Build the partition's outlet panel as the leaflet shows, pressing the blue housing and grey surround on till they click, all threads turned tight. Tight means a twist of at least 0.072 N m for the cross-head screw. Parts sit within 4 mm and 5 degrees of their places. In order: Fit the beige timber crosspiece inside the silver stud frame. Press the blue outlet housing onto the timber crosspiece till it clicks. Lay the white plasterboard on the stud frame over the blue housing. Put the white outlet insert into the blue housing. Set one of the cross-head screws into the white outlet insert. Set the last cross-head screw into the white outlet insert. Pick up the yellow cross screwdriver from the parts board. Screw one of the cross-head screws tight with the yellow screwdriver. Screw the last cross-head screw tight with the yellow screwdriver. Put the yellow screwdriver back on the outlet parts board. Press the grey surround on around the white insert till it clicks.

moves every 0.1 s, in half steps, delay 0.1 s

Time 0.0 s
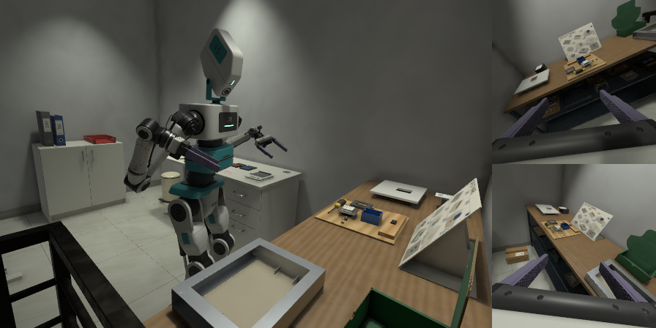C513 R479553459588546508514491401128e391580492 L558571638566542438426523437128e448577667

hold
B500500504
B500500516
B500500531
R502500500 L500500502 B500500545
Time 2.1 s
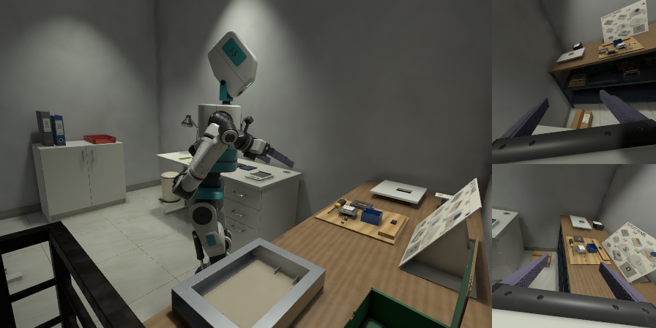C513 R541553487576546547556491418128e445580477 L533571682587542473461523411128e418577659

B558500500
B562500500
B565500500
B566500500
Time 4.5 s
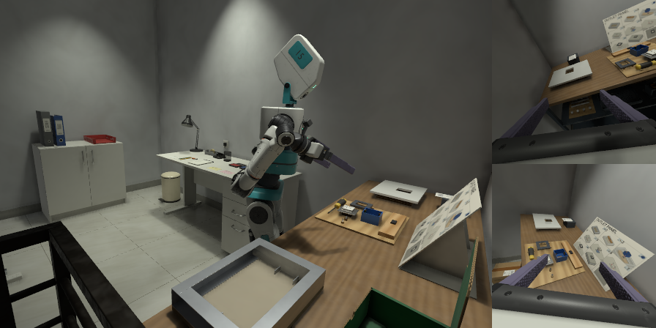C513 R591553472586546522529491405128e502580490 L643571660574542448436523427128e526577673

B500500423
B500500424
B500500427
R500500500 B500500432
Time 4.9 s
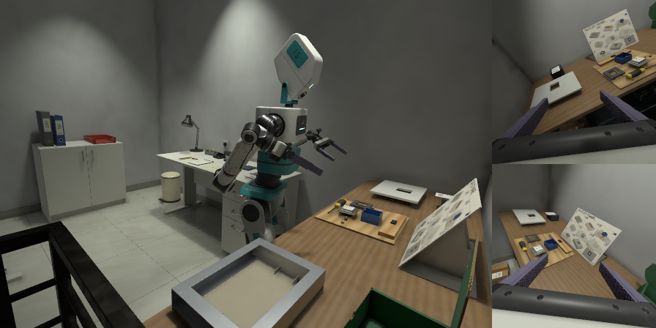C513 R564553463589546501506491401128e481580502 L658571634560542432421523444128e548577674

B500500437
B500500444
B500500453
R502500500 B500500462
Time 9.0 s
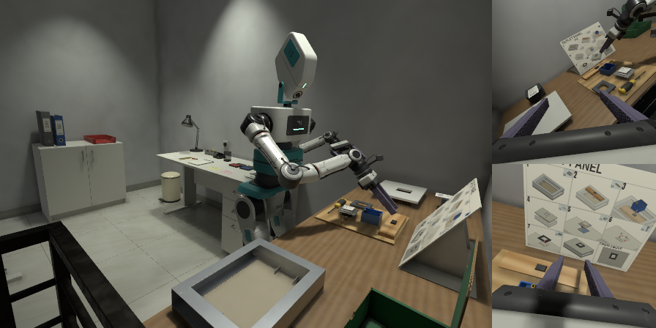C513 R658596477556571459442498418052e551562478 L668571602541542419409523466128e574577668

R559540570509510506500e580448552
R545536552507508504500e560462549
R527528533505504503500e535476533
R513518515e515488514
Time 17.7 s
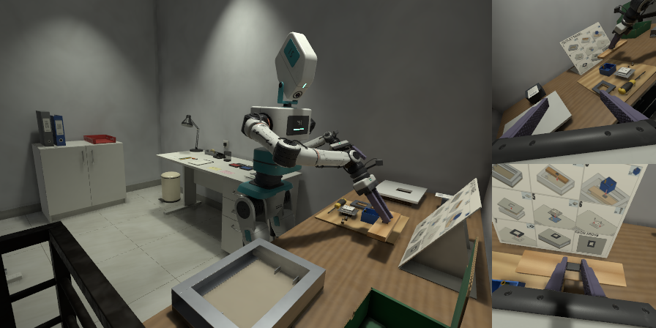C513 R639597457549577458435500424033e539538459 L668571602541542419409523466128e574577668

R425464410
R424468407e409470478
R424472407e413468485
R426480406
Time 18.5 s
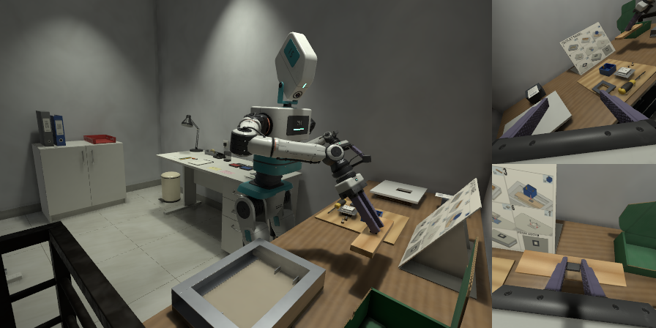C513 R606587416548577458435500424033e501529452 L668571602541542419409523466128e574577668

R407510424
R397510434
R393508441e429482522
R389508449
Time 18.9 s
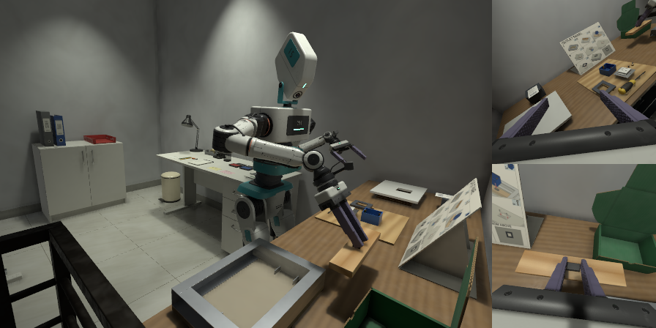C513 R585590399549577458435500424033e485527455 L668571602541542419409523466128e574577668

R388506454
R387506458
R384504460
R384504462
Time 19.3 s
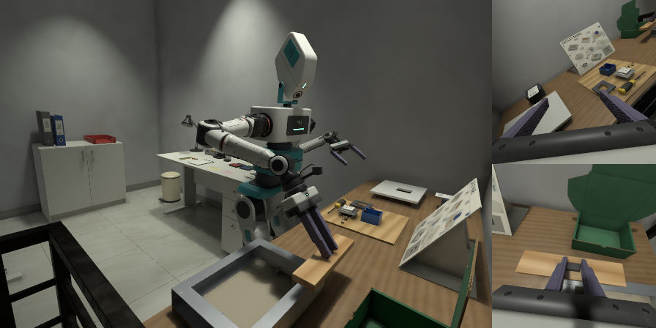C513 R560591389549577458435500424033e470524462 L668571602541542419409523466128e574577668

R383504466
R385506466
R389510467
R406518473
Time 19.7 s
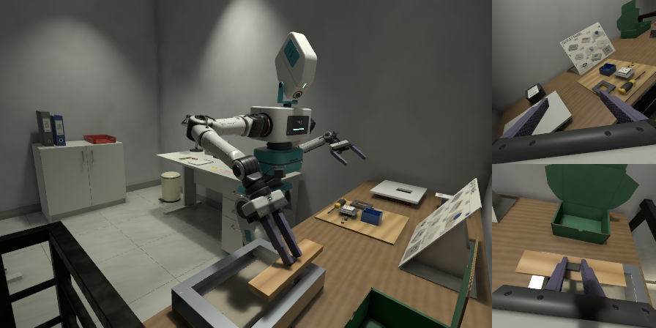C513 R534592381549577458435500424033e460521468 L668571602541542419409523466128e574577668

R429520481
R457520490
R481514495
R496508499
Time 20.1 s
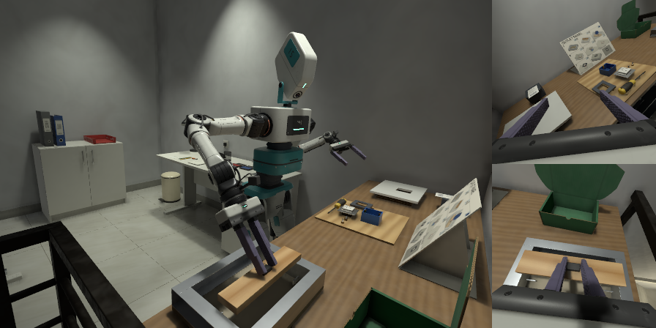C513 R520597378549577458435500424033e458520470 L668571602541542419409523466128e574577668

hold
R500500500
hold
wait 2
R497504503495500503500
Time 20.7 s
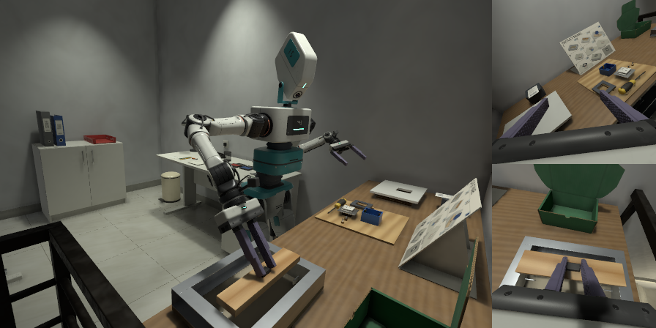C513 R520597377548577458435500424033e458520470 L668571602541542419409523466128e574577668

R495510505492502506500
R495512505
R500512502
R501510502
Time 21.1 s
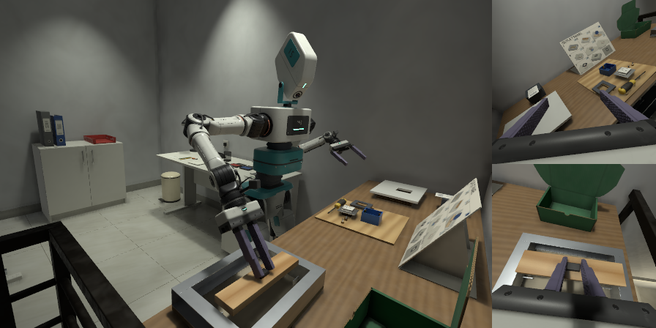C513 R519600378546577455434495425033e457520471 L668571602541542419409523466128e574577668

R505508505
R503510505
R500514502500500498500
R500520500503500497500
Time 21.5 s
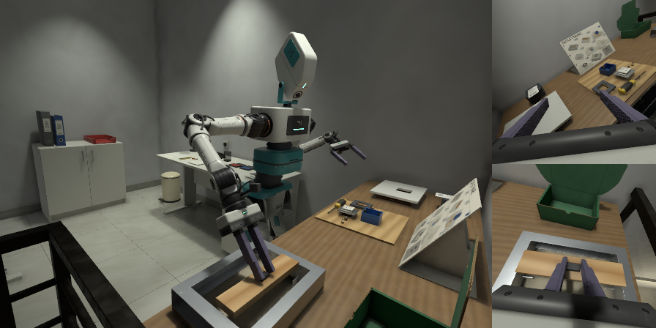C513 R520602379546577455434496425033e458520471 L668571602541542419409523466128e574577668

R500526498505500497500
R500528498503500497500
R498526500502500499500
R498520501
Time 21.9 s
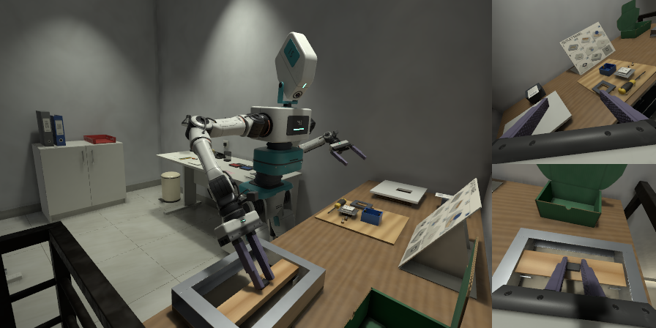C513 R520608378548576457434499425033e460522469 L668571602541542419409523466128e574577668

R498512500500500500500
R500508500
R500508500
R500510500
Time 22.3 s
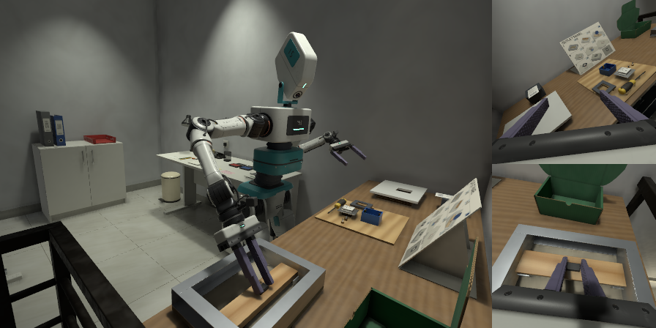C513 R520611379548577458434500425033e461523468 L668571602541542419409523466128e574577668

R498510500
R498510500
R500508500
R502504500
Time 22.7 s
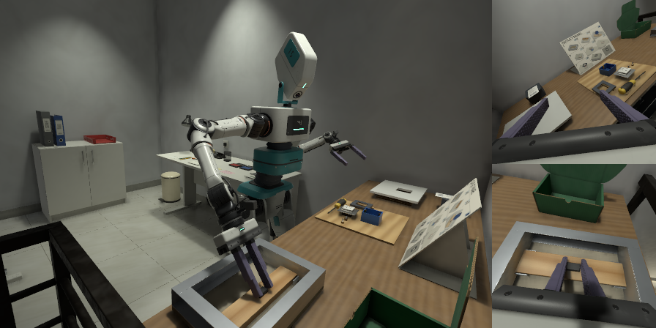C513 R519613378548577457434500425033e462524467 L668571602541542419409523466128e574577668

hold
hold
hold
R500500500500500500516
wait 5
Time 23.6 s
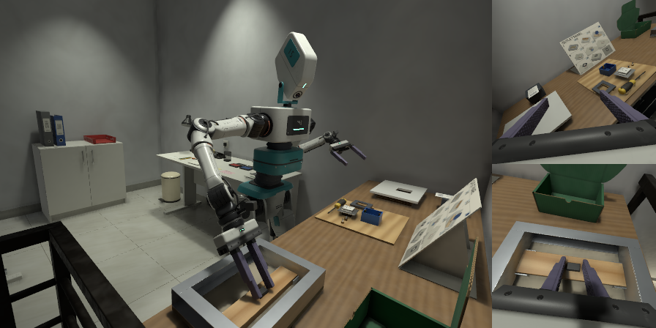C513 R519614378548577457434500425049e462524467 L668571602541542419409523466128e574577668

hold
hold
R500474500
R503446503500500500540
R516422512500500500540
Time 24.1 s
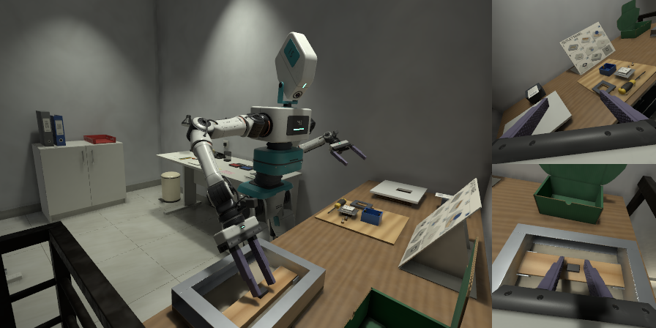C513 R520610378548577457434500425049e461523468 L668571602541542419409523466128e574577668

R533416524502500500540
R560440543502500500540
R584470561500498500530
R594492570502498500500
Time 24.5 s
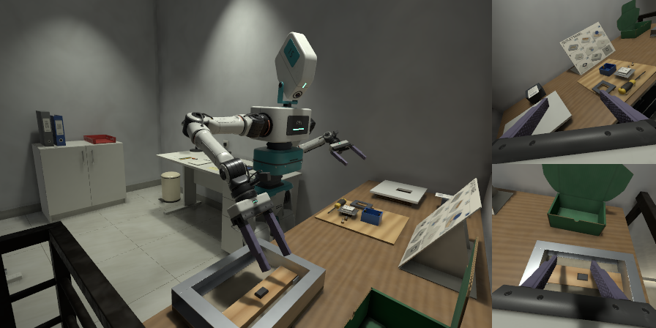C513 R530595386548577458434500425089e456519472 L668571602541542419409523466128e574577668

R598498571
R600502571502500500500
R598504571
R596506571502498500500
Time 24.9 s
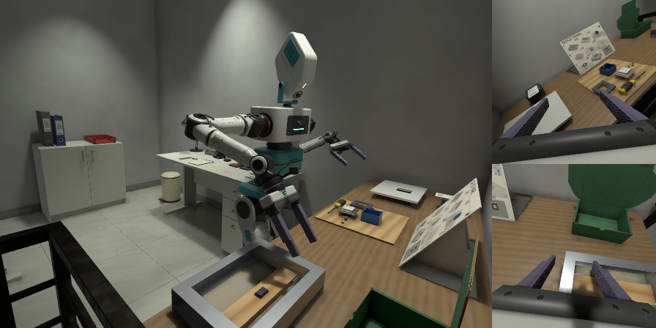C513 R551594402547578459435500424092e459520470 L668571602541542419409523466128e574577668

R596506571e543520465
R596506571e554520464
R598504573501500502500e563522462
R595506574e573526462
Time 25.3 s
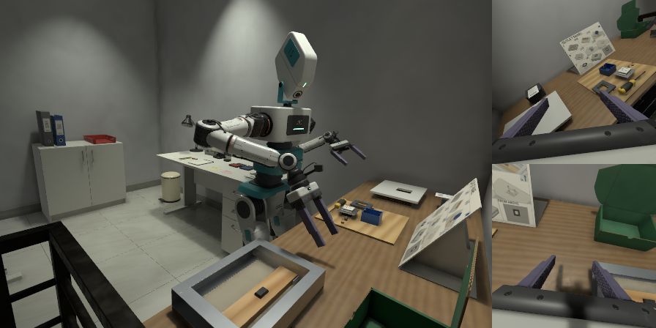C513 R573596418547578460435500424092e468524463 L668571602541542419409523466128e574576668

R596504572502498500500
R593504574502498500500
R593506576
R595506576502498500500
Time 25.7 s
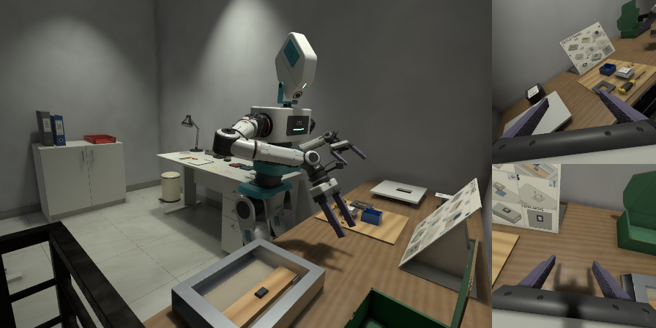C513 R594597434547579461436500423092e486530455 L668571602541542419409523466128e574577668

R595506576501498502500e608520487
R590506577
R590504579
R585506584502498500500
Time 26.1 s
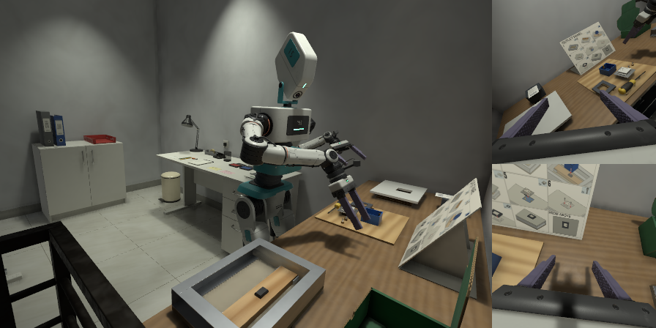C513 R615598451546580462436499423092e510536453 L668571602541542419409523466128e574577668

R579504589
R569504599501498502500e602514531
R559502605501498502500e596508536
R557500604502498500500e591508542
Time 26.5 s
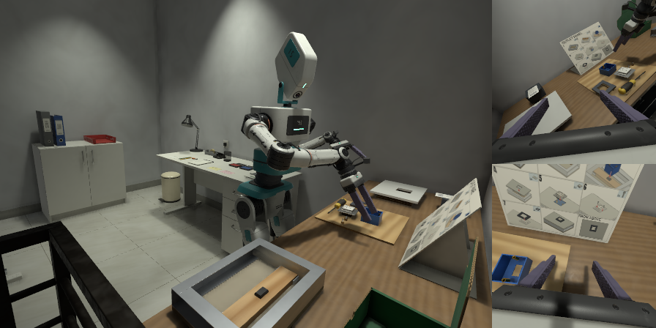C513 R632599472545581463437499422092e534541458 L668571602541542419409523466128e574577668

R561500603502498500500
R566498600502498500500
R565500598501498502500
R554508581
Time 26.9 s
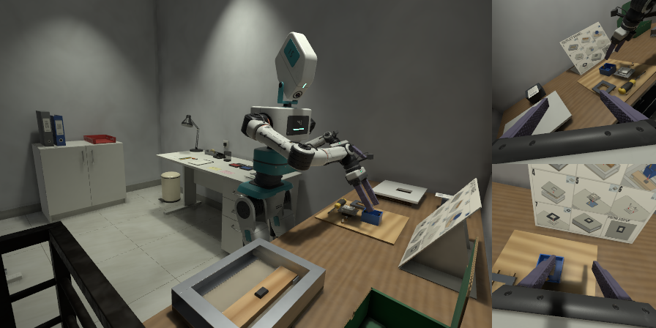C513 R645599495544582465438500422092e555543470 L668571602541542419409523466128e574577668

R539516559
R521520532502498499500
R507518512
R502510500
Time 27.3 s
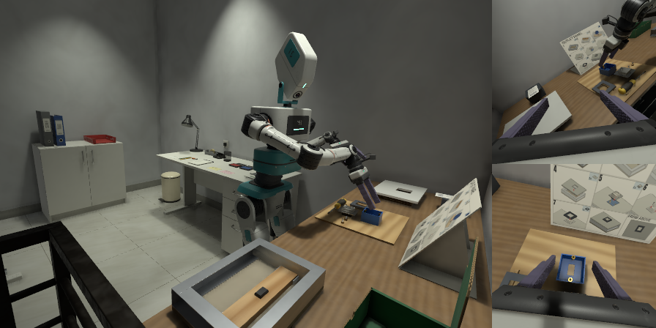C513 R653602506544583465438500421092e566545481 L668571602541542419409523466128e574577668

R502504500500500500500
hold
R500500500
hold
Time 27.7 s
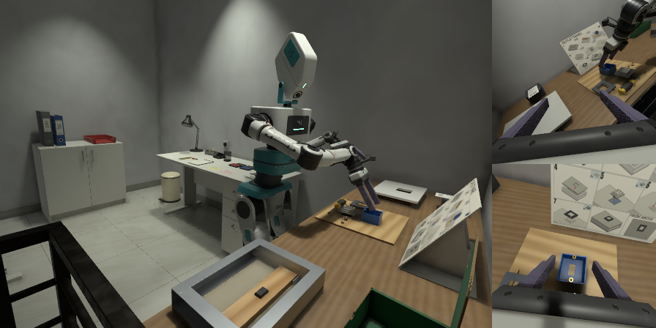C513 R653603506544583465439500421092e566545481 L668571602541542419409523466128e574577668

hold
hold
R500510500
R502522499500502500500
R502532499
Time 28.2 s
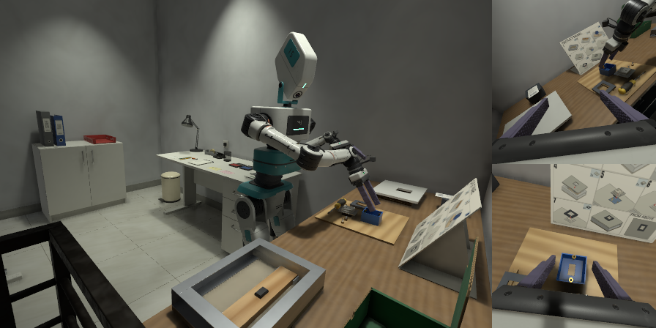C513 R653605506544583465438500421092e566546481 L668571602541542419409523466128e574577668

R500536500
R498532500
R500526500
R500518500
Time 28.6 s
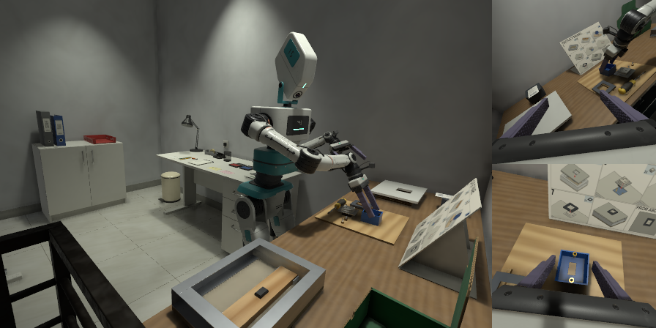C513 R653612506544583465438500422092e565549483 L668571602541542419409523466128e574577668

R500512500
R500506500
hold
hold
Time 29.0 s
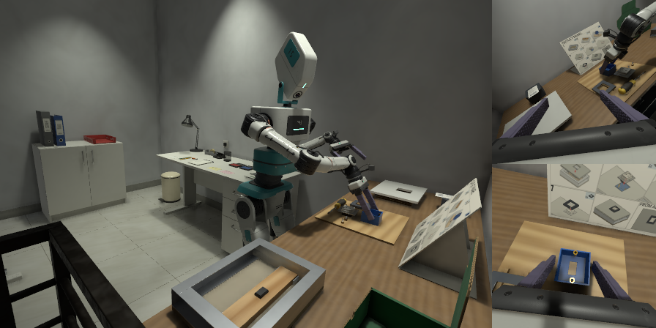C513 R653614506544583465438500422092e565550483 L668571602541542419409523466128e574577668

R500500500500500500460
R500500500500500500460
R500500500500500500460
hold
R500500500500500500460
R500500500500500500490
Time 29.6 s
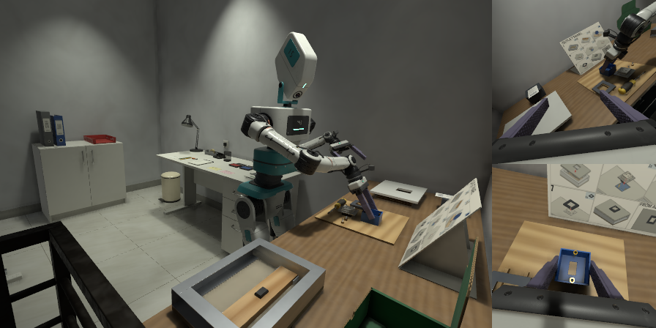C513 R653614506544583465438500422073e565550483 L668571602541542419409523466128e574577668

R500500500500500500490
R500500500500500500490
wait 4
R498472500
R493448494500502500500
R470446462500510500500
R443460429500518500500
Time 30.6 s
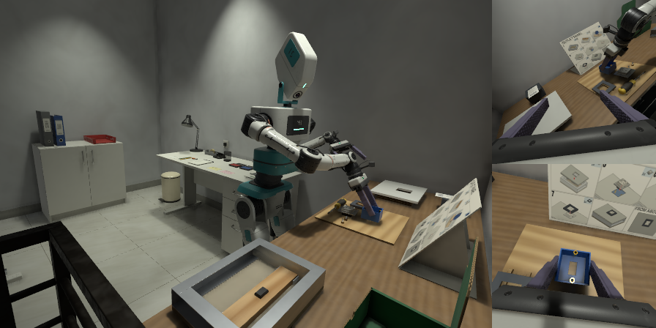C513 R653608506544583465438500422073e565548482 L668571602541542419409523466128e574577668

R426478408500522500500e439486436
R419494402500524500500e431490438
R417500400500524502500
R415498401500524502500
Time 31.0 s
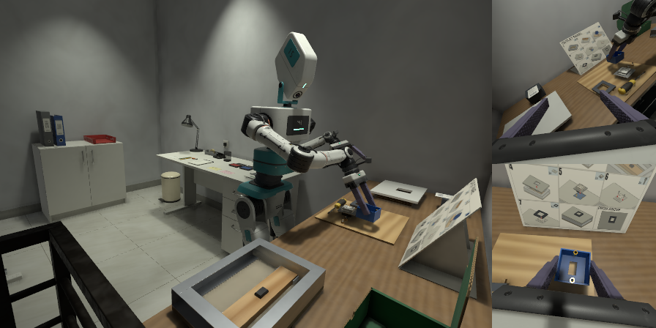C513 R638603487539583459426501432073e552545469 L668571602541542419409523466128e574577668

R412494403500526502500
R412492405500528500500
R412490405500528500500
R412486405500528502500
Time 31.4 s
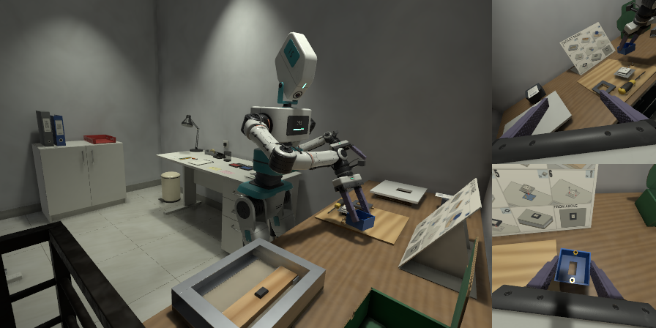C513 R618602466530583453415501448073e534544459 L668571602541542419409523466128e574577668

R411484409500528502500e423476477
R411482410500528500500e424470482
R409482410500530500500
R409480410500532502500
